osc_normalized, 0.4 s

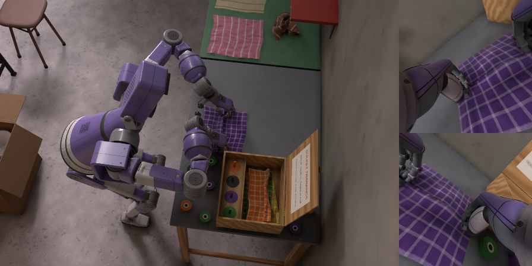R 468 70 794, 1 0 -100, 100 1 1, 2, tips 16 41 122, 21 57 124, 4 60 124, -12 57 122. L 474 245 794, 1 0 -100, -100 0 -1, 6, tips 16 -39 122, 21 -55 124, 4 -66 124, -12 -58 122. Base. Camera 524 -868 2583, -7 49 -87, 99 14 -1

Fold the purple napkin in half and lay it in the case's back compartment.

[0.019, -0.003, -0.019, -0.002, -0.014, -0.014, 1.00, 0.000, 0.021, -0.004, 0.001, -0.013, -0.003, 0.000, -0.007, 0.000, 0.000, -0.007, 0.000, 0.021, 0.004, -0.006, -0.002, -0.014, 0.000, 1.00, -0.001, -0.012, 0.000, 0.000, 0.000, 0.000, 0.000, 0.009, 0.002, 0.000, 0.006, 0.000, 0.000, 0.000, 0.000]
